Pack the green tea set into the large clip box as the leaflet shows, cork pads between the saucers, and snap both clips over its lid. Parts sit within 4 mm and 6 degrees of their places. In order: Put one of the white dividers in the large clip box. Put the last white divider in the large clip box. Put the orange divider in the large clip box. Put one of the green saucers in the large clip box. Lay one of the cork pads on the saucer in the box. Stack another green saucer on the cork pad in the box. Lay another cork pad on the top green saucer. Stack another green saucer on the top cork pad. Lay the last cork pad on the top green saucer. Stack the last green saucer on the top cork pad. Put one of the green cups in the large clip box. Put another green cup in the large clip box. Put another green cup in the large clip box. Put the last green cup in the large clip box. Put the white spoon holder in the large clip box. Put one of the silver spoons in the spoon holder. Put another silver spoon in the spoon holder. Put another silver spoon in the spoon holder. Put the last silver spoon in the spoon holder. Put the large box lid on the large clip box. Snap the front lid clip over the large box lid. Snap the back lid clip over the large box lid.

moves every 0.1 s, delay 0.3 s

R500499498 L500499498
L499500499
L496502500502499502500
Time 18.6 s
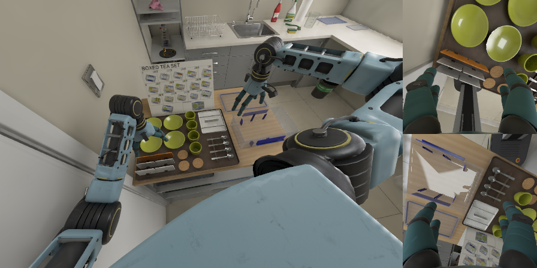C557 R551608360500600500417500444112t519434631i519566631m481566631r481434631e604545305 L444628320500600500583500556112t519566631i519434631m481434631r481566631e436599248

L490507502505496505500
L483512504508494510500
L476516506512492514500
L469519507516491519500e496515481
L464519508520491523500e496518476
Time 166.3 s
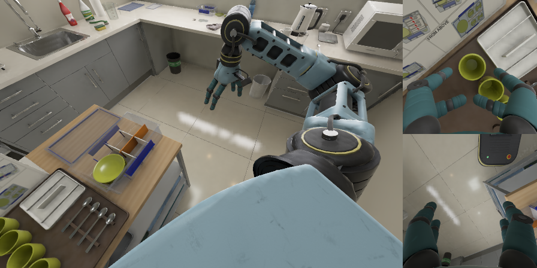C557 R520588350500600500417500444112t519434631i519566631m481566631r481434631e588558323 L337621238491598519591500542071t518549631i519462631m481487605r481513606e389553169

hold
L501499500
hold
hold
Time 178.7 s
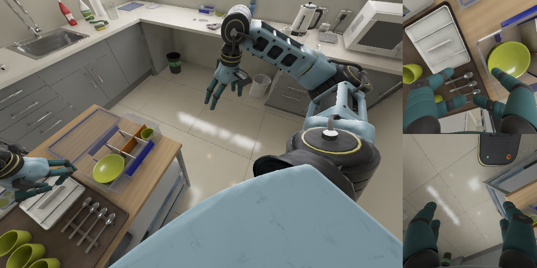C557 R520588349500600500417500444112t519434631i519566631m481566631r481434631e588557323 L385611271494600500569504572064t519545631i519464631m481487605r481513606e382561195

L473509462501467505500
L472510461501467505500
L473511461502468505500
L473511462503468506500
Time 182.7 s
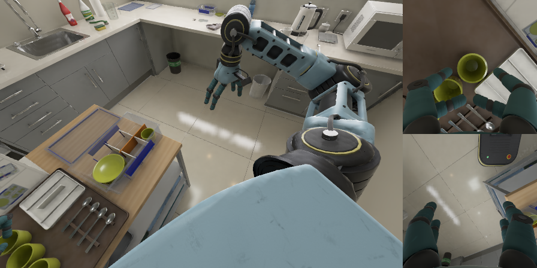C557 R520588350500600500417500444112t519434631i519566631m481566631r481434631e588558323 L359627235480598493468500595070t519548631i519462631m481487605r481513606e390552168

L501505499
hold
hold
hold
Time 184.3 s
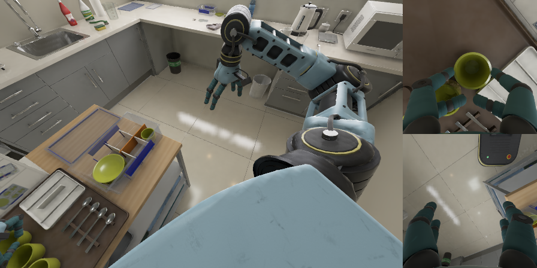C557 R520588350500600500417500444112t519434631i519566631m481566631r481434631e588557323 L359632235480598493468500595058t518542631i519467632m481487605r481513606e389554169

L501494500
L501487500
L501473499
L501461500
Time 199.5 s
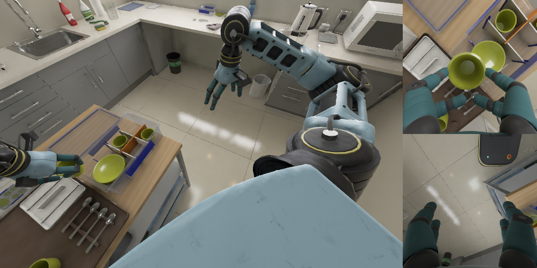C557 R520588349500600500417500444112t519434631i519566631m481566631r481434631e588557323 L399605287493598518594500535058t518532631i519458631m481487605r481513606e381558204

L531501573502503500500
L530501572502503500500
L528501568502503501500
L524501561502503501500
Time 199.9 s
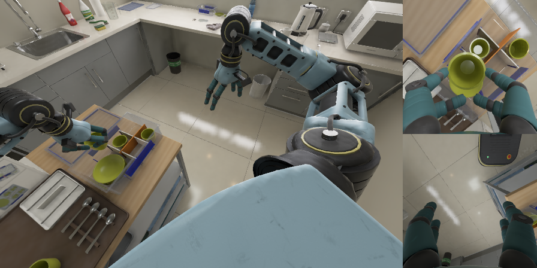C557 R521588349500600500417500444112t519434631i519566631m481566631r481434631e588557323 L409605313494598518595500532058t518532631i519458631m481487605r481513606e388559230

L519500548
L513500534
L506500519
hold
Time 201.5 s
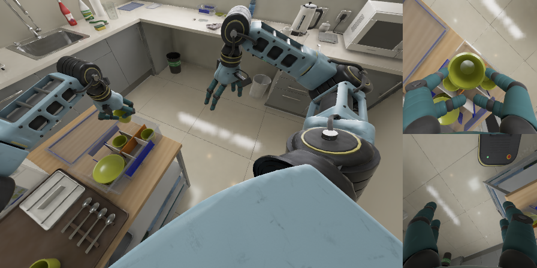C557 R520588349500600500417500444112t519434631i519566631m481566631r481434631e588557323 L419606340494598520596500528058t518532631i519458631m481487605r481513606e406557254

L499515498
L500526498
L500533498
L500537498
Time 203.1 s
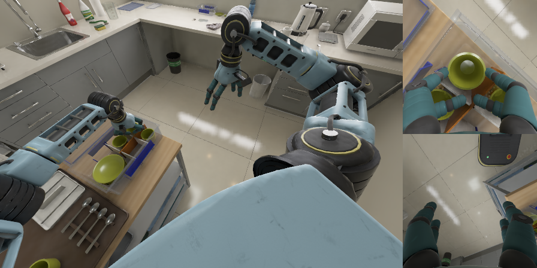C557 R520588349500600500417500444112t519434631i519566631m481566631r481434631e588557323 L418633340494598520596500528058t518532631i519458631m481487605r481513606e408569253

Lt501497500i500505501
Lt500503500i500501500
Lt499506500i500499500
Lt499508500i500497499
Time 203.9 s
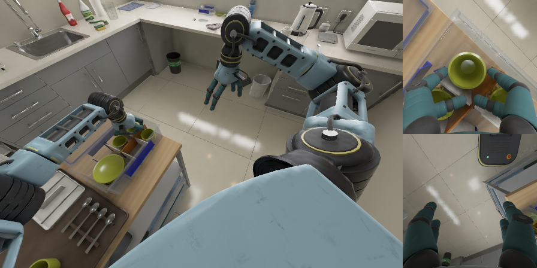C557 R520588349500600500417500444112t519434631i519566631m481566631r481434631e588557323 L418633340494598520596500529068t518539631i519455631m481487605r481513606e408569254

Lt500498500
hold
Lt500501500
Lr500501501
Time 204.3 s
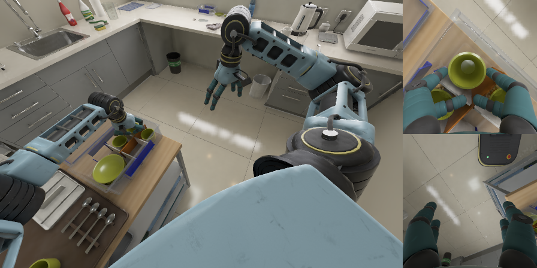C557 R520588349500600500417500444112t519434631i519566631m481566631r481434631e588557323 L418633340494598520596500528063t518534631i519455631m481487605r481513606e408569254

hold
hold
L500492498
L500481498
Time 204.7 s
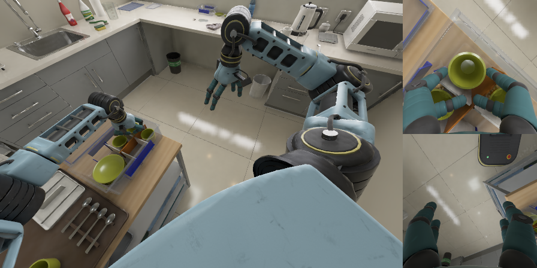C557 R520588349500600500417500444112t519434631i519566631m481566631r481434631e588557323 L418633340494598520596500528064t518535631i519455631m481487605r481513606e408569254

L499465499
L499452498
L499445494500497499500
L497444488499493498500
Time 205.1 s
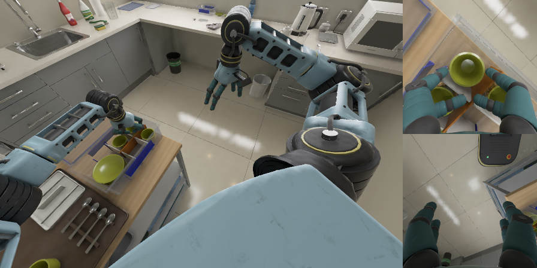C557 R520588349500600500417500444112t519434631i519566631m481566631r481434631e588557323 L418627339494598520596500529064t518535631i519455631m481487605r481513606e407567253

L493456478498485496500
L490471468498477495500
L488487461497472494500
L487496458497469493500i500499500
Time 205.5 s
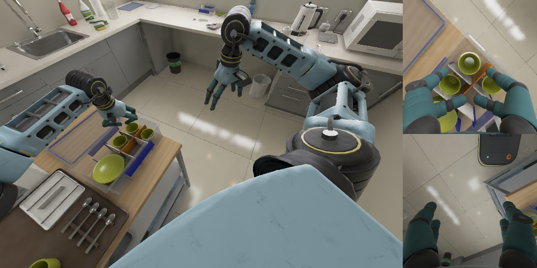C557 R520588349500600500417500444112t519434631i519566631m481566631r481434631e588557323 L417610336494598520593499536064t518535631i519455631m481487605r481514606e403559251

L487501457497468493500
L487503457496467494500
L487503457496467494500
L487503456496467494500
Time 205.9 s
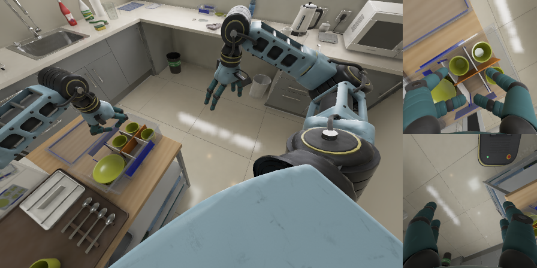C557 R520588349500600500417500444112t519434631i519566631m481566631r481434631e588557323 L414607324495599516576493565064t518535631i519454631m481487605r481514606e395560241

L487503456496468495500
L487503456495468495500
L487503456495467496500
L487504456495467496500
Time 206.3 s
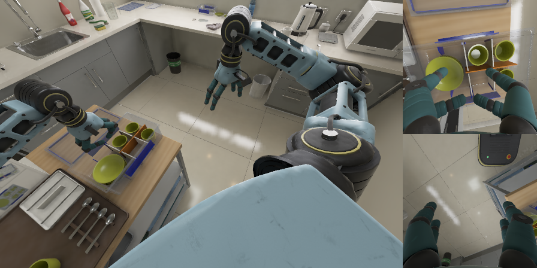C557 R521588349500600500417500444112t519434631i519566631m481566631r481434631e588557323 L410608309497599511546492588065t518535631i519454631m481487605r481514606e388562230

L487503456496467496500
L487503457496467497500
L487503457495467497500
L487503457495467498500
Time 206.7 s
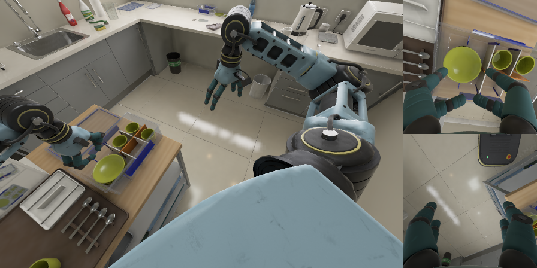C557 R521588349500600500417500444112t519434631i519566631m481566631r481434631e588557323 L406609295498600506509494599065t518535631i519454631m481487605r481514606e384563219

L487503457495467498500
L488503457495467499500
L488504456495467499500
L487504457495467499500
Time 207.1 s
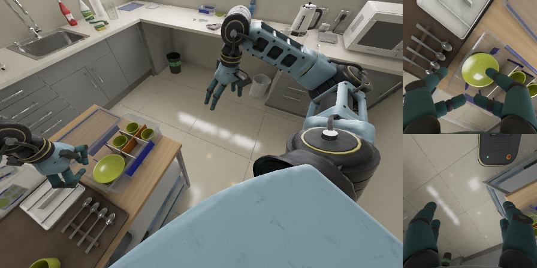C557 R521588349500600500417500444112t519434631i519566631m481566631r481434631e588557323 L401610281499600501471499596065t518535631i519454631m481487605r481514606e382562206

L487505457494467499500
L487506457494468500500
L488507457494468501500
L488507457494468501500
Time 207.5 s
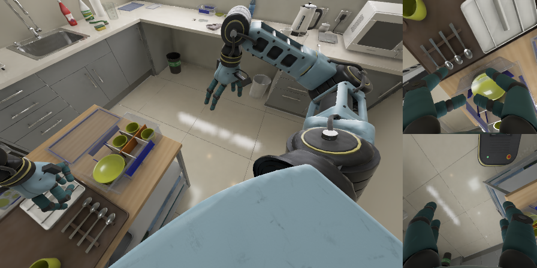C557 R520588349500600500417500444112t519434631i519566631m481566631r481434631e588557323 L397611267501600496437504578065t518535631i519454631m481487605r481514606e382561194

L487508457495467502500
L487509457495467502500
L488510457494468502500
L488510457494468502500
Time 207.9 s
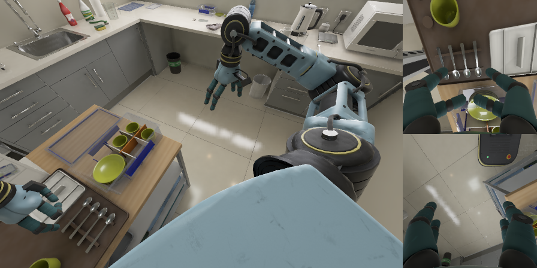C557 R520588349500600500417500444112t519434631i519566631m481566631r481434631e588558323 L393614252502600491413507549065t518535631i519454631m481487605r481514606e385557181

L488510458494468503500
L488510458494469504500
L488510461494471504500
L490509464495473504500
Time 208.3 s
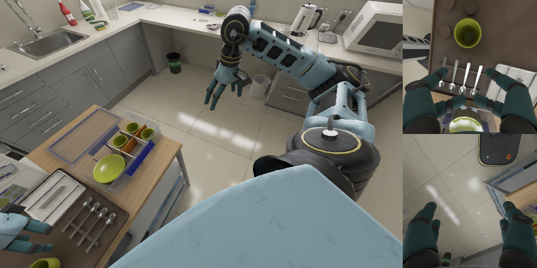C557 R520588350500600500417500444112t519434631i519566631m481566631r481434631e588558323 L389617238504599486401506512065t518535631i519454631m481487605r481514606e389553170

L492507471496479503500
L495505479497485503500
L497502488498491502500
L499501494
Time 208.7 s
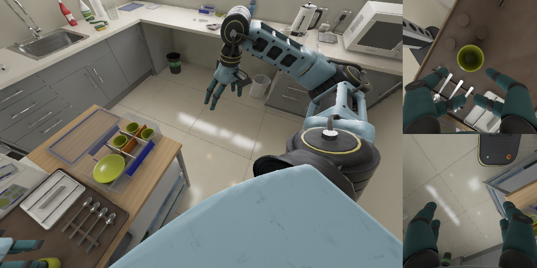C557 R520588350500600500417500444112t519434631i519566631m481566631r481434631e588558323 L386621226506598482402502480065t518535631i519454631m481487605r481514606e394548162

hold
hold
hold
hold
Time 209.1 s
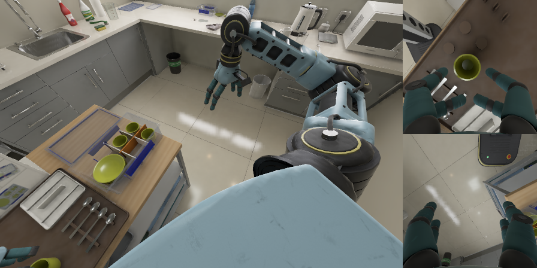C557 R520588350500600500417500444112t519434631i519566631m481566631r481434631e588558323 L385621223505598480404500472065t518535631i519454631m481487605r481514606e395547161

hold
L502500500
hold
hold
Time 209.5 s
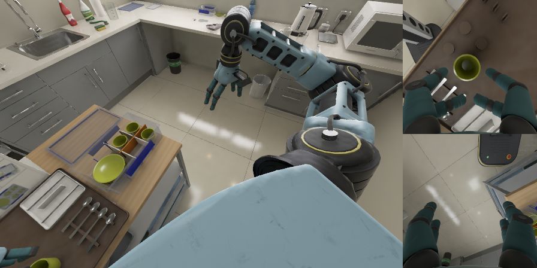C557 R520588350500600500417500444112t519434631i519566631m481566631r481434631e588558323 L385621222505598480404500472065t518535631i519454631m481487605r481514606e395547161

hold
Lt500504500i500497500
hold
hold
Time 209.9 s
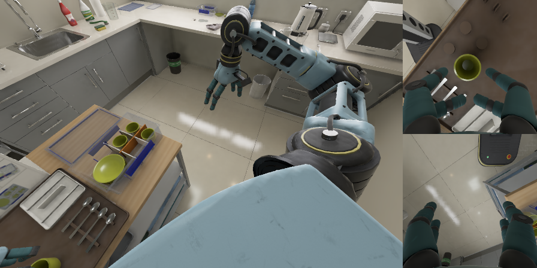C557 R520588350500600500417500444112t519434631i519566631m481566631r481434631e588558323 L385621223505598480404500472065t518535631i519454631m481487605r481514606e395547161

Lt500501500
hold
hold
hold
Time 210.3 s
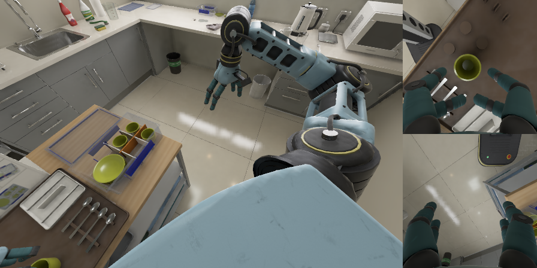C557 R520588350500600500417500444112t519434631i519566631m481566631r481434631e588558323 L385621223505598480404500472071t518539631i519452631m481487605r481514606e395547161

hold
hold
L501506500
L501514500
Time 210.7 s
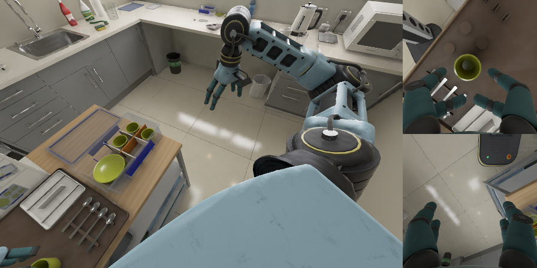C557 R520588350500600500417500444112t519434631i519566631m481566631r481434631e588558323 L385621223505598480404500472071t518539631i519452631m481487605r481514606e395547161

L501522500
L500526500
L500523499
L500518499
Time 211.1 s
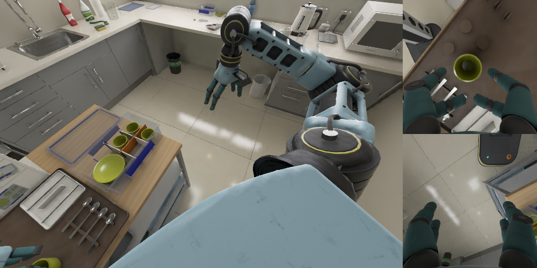C557 R520588350500600500417500444112t519434631i519566631m481566631r481434631e588558323 L385625223506598480404500472071t518539631i519451631m481487605r481514606e394548162

L501510499
hold
hold
hold
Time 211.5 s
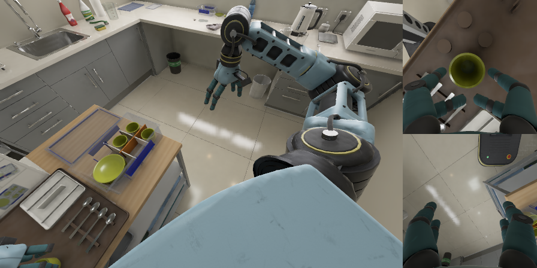C557 R520588350500600500417500444112t519434631i519566631m481566631r481434631e588558323 L385632223506598480404500472071t518539631i519451631m481487605r481514606e393550164

Lt500493500i500507500
hold
hold
Lt500497500
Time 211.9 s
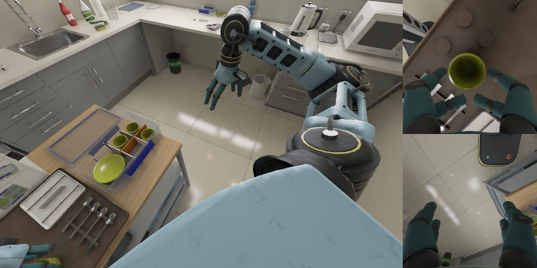C557 R520588350500600500417500444112t519434631i519566631m481566631r481434631e588558323 L385632223505598480404500472068t518537631i519453631m481487605r481514606e393550164

Lt500496499i500504499
Lt501494499i500506499
Lt501494498i500508499
Lt501494498i500510499
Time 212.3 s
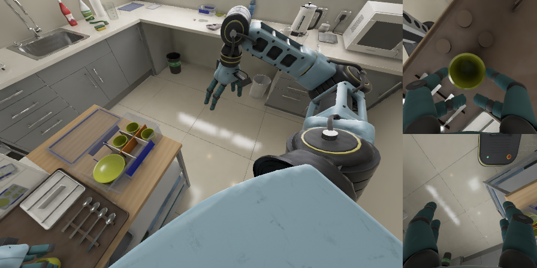C557 R520588350500600500417500444112t519434631i519566631m481566631r481434631e588558323 L385632223505598480404500472060t518532631i519456631m481487605r481514606e393550164

Lt500494499i500512499
Li500514500
hold
hold
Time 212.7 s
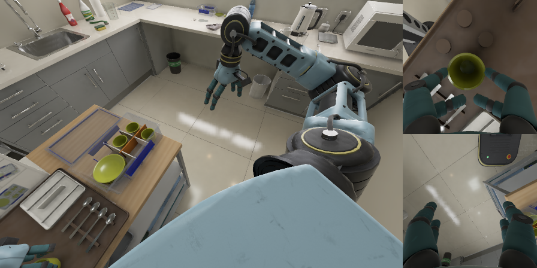C557 R520588350500600500417500444112t519434631i519566631m481566631r481434631e588558323 L385633223505598480404500472058t519531630i519457630m481487605r481514606e393550164

L500494500
L500487500
L501474500
L501462500e505496493
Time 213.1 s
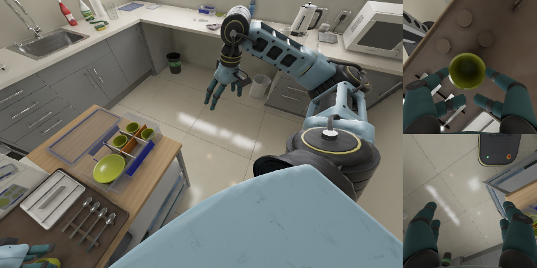C557 R520588350500600500417500444112t519434631i519566631m481566631r481434631e588558323 L385632223505598480404500472058t519532631i519458631m481487605r481514606e393550163

L504450506e503500496
L508445516
L517454536
L525468556499499499500
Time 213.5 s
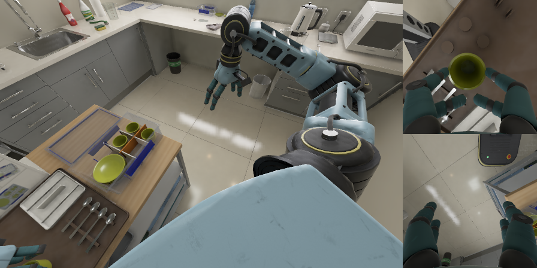C557 R520588350500600500417500444112t519434631i519566631m481566631r481434631e588558323 L385621224505598480404499472058t519532631i519458631m481487605r481514606e395548161

L531480570
L533485576500499499500
L535488576
L536491576501499500500
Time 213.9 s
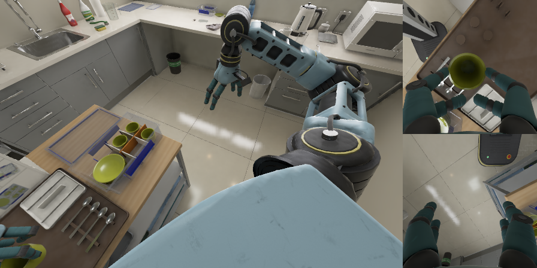C556 R520588350500600500417500444112t519434631i519566631m481566631r481434631e588558324 L392608240506598480404500472058t519532631i519458631m481487605r481514606e387554174

L537494576501498500500e498506586
L536497577e506494585
L535499577e514487583
L534500577501499501500e522486579
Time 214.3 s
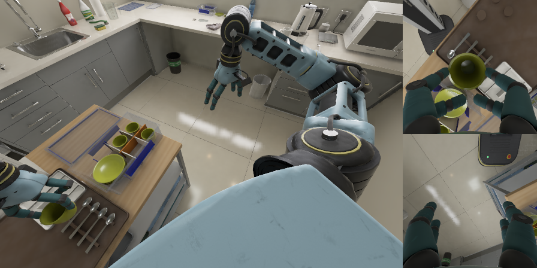C557 R521588349500600500417500444112t519434631i519566631m481566631r481434631e588557323 L403605265507598480405500470058t519532631i519458631m481487605r481514606e382560203

L534501577502498501500e530489575
L534501576
L533501572
L530501565502499500500
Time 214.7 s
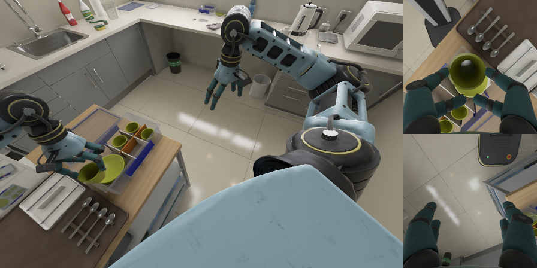C557 R521588349500600500417500444112t519434631i519566631m481566631r481434631e588557323 L414605292507597479405500469058t519532631i519458631m481487605r481514606e388556230

L524501552
L517501537
L509500521
hold
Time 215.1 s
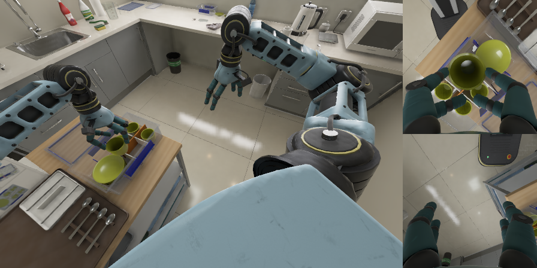C557 R521588349500600500417500444112t519434631i519566631m481566631r481434631e588557322 L424605315507597479405500467058t519532631i519458631m481487605r481514606e403555251

hold
hold
hold
hold
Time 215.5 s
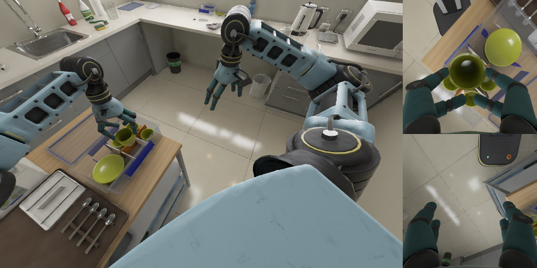C557 R520588349500600500417500444112t519434631i519566631m481566631r481434631e588557323 L426606320507598480406500467058t519532631i519458631m481487605r481514606e408554256

hold
hold
L499499498
hold
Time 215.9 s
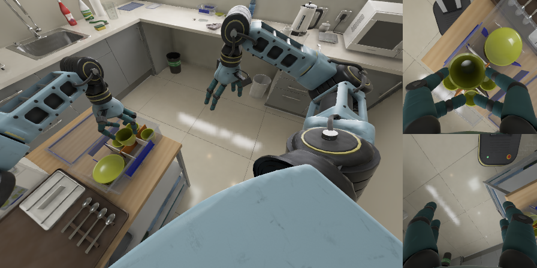C557 R520588349500600500417500444112t519434631i519566631m481566631r481434631e588557323 L426606321507598480406500467058t519532631i519458631m481487605r481514606e408554256

L499499498
hold
hold
L499507498
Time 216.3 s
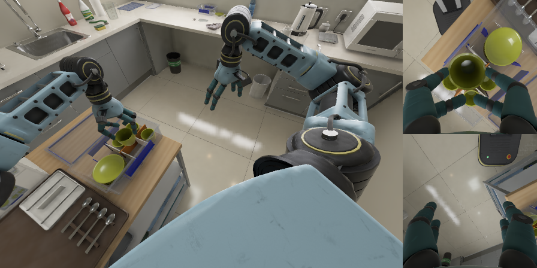C557 R520588349500600500417500444112t519434631i519566631m481566631r481434631e588557323 L426606320507598481406500467058t519532631i519458631m481487605r481514606e408554256

L499515498
L500526498
L500533499
L500537499
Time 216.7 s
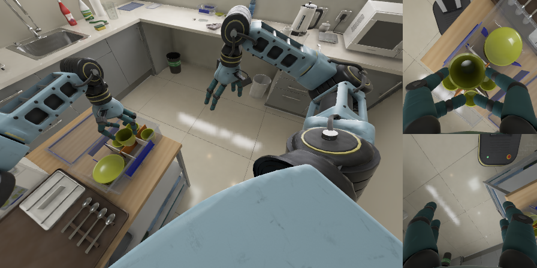C557 R520588349500600500417500444112t519434631i519566631m481566631r481434631e588557323 L425608320507598480405500467058t519532631i519458631m481487605r481514606e407555255

L500538499
L500537498
L500533498
L500526498
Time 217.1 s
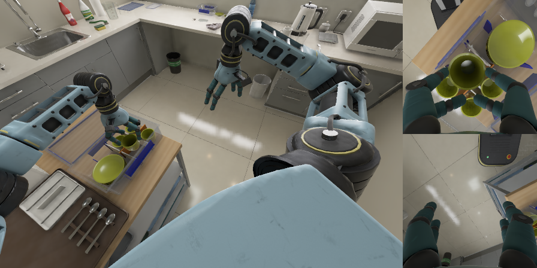C557 R520588349500600500417500444112t519434631i519566631m481566631r481434631e588557323 L426620321507598480406500467058t519532631i519458631m481487605r481514606e409561256

L500519498
L500513498
L500510499
L500506499500499500500
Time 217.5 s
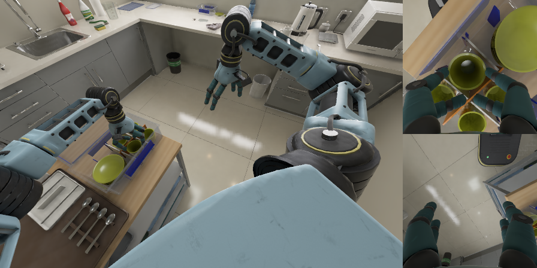C557 R520588349500600500417500444112t519434631i519566631m481566631r481434631e588557323 L426630320507598480406500467058t519532631i519458631m481487605r481514606e410565256

hold
Lt499498501i500501500
hold
Lt498496501i500502500
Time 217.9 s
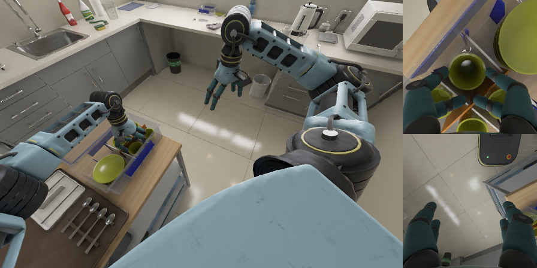C557 R520588349500600500417500444112t519434631i519566631m481566631r481434631e588557323 L426632321507598480406500467058t519532631i519458631m481487605r481513606e411566256

Lt499495500i500504500
Lt499505500i500500501
Lt500510499i500499501
Lt501514498
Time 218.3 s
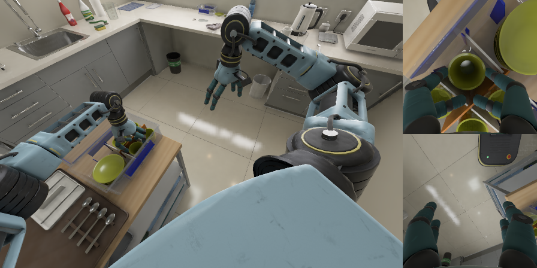C557 R520588349500600500417500444112t519434631i519566631m481566631r481434631e588557323 L425632321507598480406500466059t517532632i519456631m481487605r481513605e411566256

Lt501504499i500499500
Lt501497500
Lt501495501i500500499
hold
